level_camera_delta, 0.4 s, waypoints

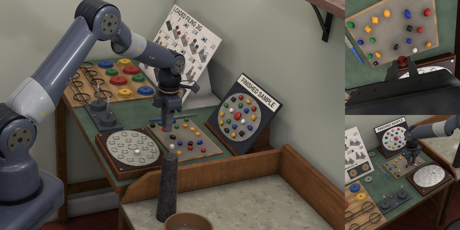R 41 902 1630, 0 100 1, 39 1 -92, 26. Camera 972, 3 47 88, 100 -7 0

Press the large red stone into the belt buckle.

R427494435499500501474
